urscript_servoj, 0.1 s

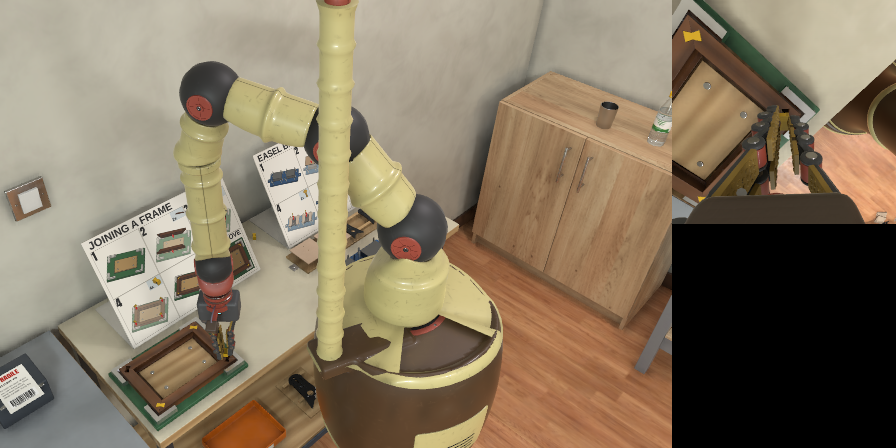R joints -49 41 27 112 62 0 12, 301 317 71, 0 -1 -100, -42 -91 1, 9. Torso joints 421. Base. Camera -712 530 1299, 69 -34 -64, -42 -91 3
servoj([-0.8633, 0.7220, 0.4684, 1.9514, 1.0871, -0.0014, 0.2105])
rq_move(237)
set_torso([0.421])
set_base([0.000, 0.000, 0.0000])

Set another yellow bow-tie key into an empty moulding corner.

servoj([-0.8646, 0.7142, 0.4893, 1.9376, 1.0873, -0.0013, 0.2116])
rq_move(255)
set_base([0.000, 0.000, -0.0002])
